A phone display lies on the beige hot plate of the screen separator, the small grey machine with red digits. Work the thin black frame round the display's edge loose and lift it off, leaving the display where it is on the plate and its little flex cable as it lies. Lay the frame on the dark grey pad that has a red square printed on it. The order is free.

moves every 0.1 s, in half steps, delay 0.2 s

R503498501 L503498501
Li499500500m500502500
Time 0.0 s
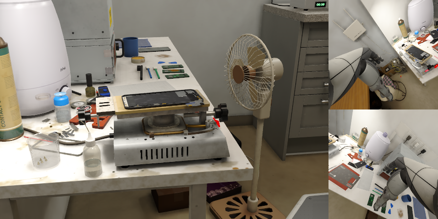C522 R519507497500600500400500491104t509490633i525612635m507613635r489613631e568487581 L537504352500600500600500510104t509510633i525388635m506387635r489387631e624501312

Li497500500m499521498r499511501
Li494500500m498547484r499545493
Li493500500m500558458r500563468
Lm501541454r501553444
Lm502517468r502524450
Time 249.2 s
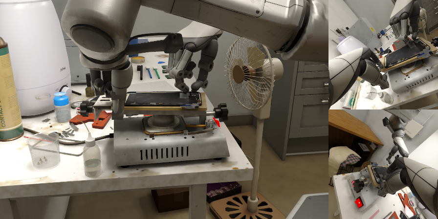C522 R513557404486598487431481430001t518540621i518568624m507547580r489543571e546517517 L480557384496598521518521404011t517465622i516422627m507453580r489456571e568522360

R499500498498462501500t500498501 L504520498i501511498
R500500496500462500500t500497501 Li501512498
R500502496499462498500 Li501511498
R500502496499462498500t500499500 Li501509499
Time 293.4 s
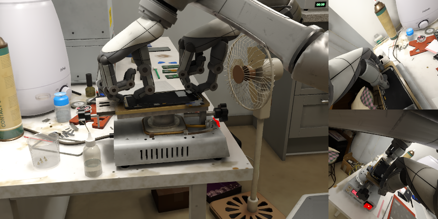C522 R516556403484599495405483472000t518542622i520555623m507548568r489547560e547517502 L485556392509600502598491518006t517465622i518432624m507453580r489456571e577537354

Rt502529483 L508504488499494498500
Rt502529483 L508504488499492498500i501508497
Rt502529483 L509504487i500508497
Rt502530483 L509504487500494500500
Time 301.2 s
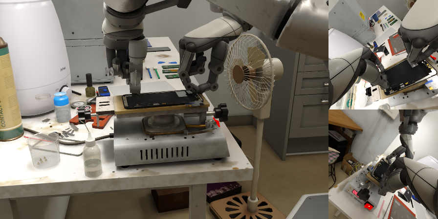C522 R516556402484599495406483472000t518542622i520555623m507548568r489547560e547517502 L486554398501600492526492404003t517465622i519439621m507453580r489456571e570524357

Rt501530483 L536494477515498504500
Rt501530483 L534496478517498503500
R500498500t501530483 L534500478517500503500e535520465
Rt501530483 L532504479514500502500
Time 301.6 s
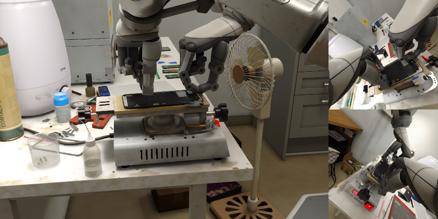C522 R516556402484599495405483472000t518542622i520555623m507548568r489547560e547517502 L492553395498600502527503404005t517465622i519434624m507453580r489456571e577529348

Rt501530483 L529504481514500502500
Rt501530483 L522508486512500501500
Rt501530483 L515510493510500502500
Rt501530483 L508508499
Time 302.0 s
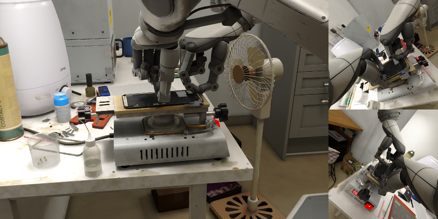C522 R516556402484599495405483472000t518542622i520555623m507548568r489547560e547517502 L499553390495599514527514405005t517465622i519434624m507453580r489456571e585534341

Rt501530483
Rt501530483 L503498501
Rt501530483
Rt501530483
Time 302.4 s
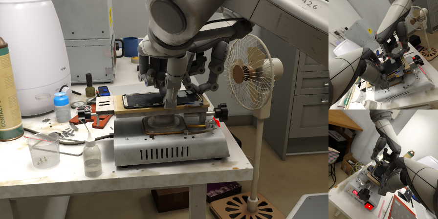C522 R516556402484599495405483472000t518542622i520555623m507548568r489547560e547517502 L501555389494598518527519405005t517465622i519434624m507453580r489456571e588536339

Rt501530483 L500500500500498500500
Rt501530483 L498502501502496499500
Rt501530483 L498504501502496499500
Rt501530483 L501504502500496500500
Rt501530483 L502502504500496500500
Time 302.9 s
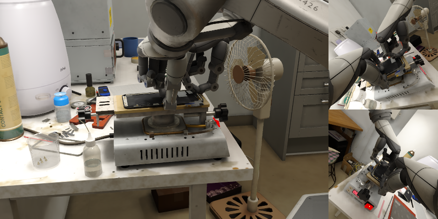C522 R516556402484599495405483472000t518542622i520555623m507548568r489547560e547517502 L500556389494598519528520406005t517465622i519434624m507453580r489456571e588537339

Rt501530483 L501500506500496500500
Rt501530483 L501498506500496500500
Rt501530483 L501500506500494500500
Rt501530483 Lt500499500
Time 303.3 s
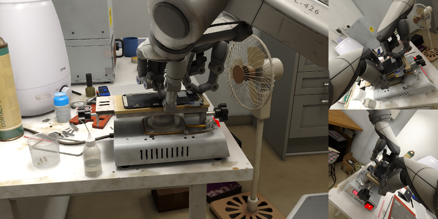C522 R516556402484599495405483472000t518542622i520555623m507548568r489547560e547517502 L500556389494598519531520407006t517466622i519434624m507453580r489456571e589538339

Rt501530483
Rt501530483
Rt501530483
Rt501530483
Rt501530483 L504500505t501497501
Rt501530483 L507500506500496500500
Rt501530483 L511500506
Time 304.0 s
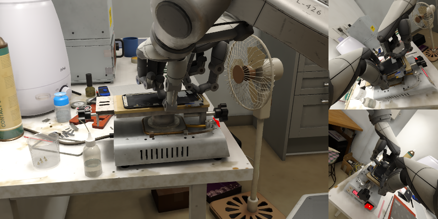C522 R516556402484599495405483472000t518542622i520555623m507548568r489547560e547517502 L500556390494598519533520408007t517466622i519434624m507453580r489456571e589538339

Rt501530483 L514500507
Rt501530483 L514502507
Rt501530483 L514502507t501496499
Rt501530483 L514502507
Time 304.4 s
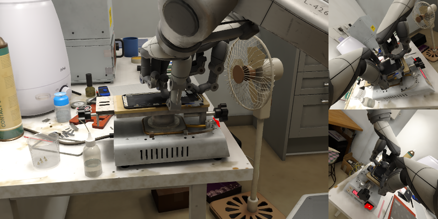C522 R516556402484599495405483472000t518542622i520555623m507548568r489547560e547517502 L502556390493598518535519408007t517466623i519434624m507453580r489456571e591539337

Rt501530483 L514502507
Rt501530483 L512500508500500500500t501496499
Rt501530483 L512500508
Rt501530483 L510500508t501495499
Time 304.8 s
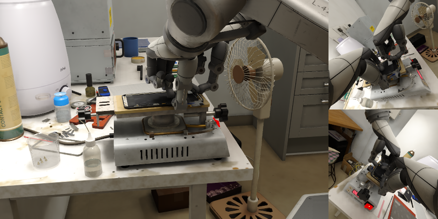C522 R516556402484599495405483472000t518542622i520555623m507548568r489547560e547517502 L504556390493598518535519408006t517466623i519434624m507453580r489456571e593539336

Rt501530483 L508500507
Rt501530483
Rt501530483 L504500505
Rt501530483 Lt501494498
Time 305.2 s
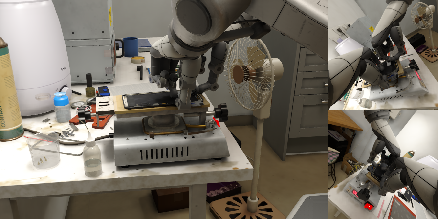C522 R516556402484599495405483472000t518542622i520555623m507548568r489547560e547517502 L506556391493598518535519408007t517466623i519434624m507453580r489456571e594540335

Rt501530483 Lt501494498
Rt501530483 L502500505t501494498
Rt501530483 L501500506500502500500
Rt501530483
Rt501530483 L496498506500502500500t501493499
Rt501530483 L494500505
Rt501530483 L489500505
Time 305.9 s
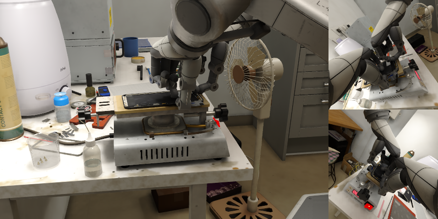C522 R516556402484599495405483472000t518542622i520555623m507548568r489547560e547517502 L506556391493598518534519408007t517466622i519434624m507453580r489456571e594540336

Rt501530483 L486500504
Rt501530483
Rt501530483 L501500506
Rt501530483 L506500508t502493498
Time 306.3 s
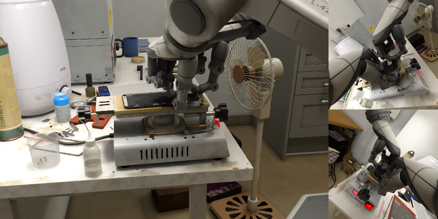C522 R516556402484599495405483472000t518542622i520555623m507548568r489547560e547517502 L504556390494598518534519408006t517466623i519434624m507453580r489456571e592539337

Rt501530483 L511500510
Rt501530483 L513500509
R502498499t501530483 L513500509
Rt501530483 Lt502492498
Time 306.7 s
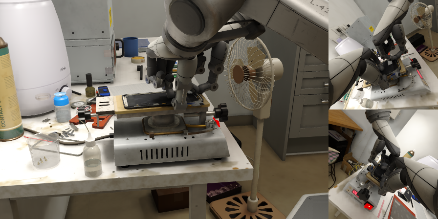C522 R516556402484599495405483472000t518542622i520555623m507548568r489547560e547517502 L504556390493598518534519408006t517466622i519434624m507453580r489456571e593539336

Rt501530483 L506500508
Rt501530483
Rt501530483
Rt501530483 Lt502491498
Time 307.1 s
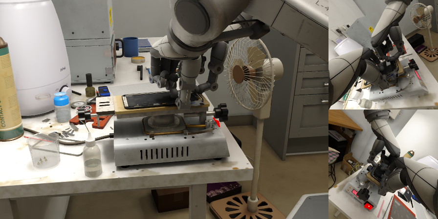C522 R516556403484599495405483472000t518542622i520555623m507548568r489547560e547517502 L506556391493598518534519408006t517466622i519434624m507453580r489456571e594540336

Rt501530483 L499500507502502499500
Rt501530483 L494500505502504499500
Rt501529483 L486500504500506500500
Rt501529483 L477500504500508500500
Rt501529483 L471498504500512500500
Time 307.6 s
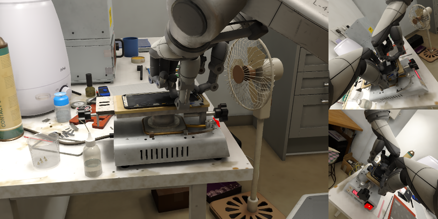C522 R516556402484599495405483472000t518542622i520555624m507548568r489547560e547517502 L505556390494598518532519407006t517465622i519434624m507453580r489456571e593539336

Rt501530483 L469498503501516502500
Rt501530483 L469500503501516502500
Rt501530483 L469500503500514500500
Rt501529483 L467498504498512501500
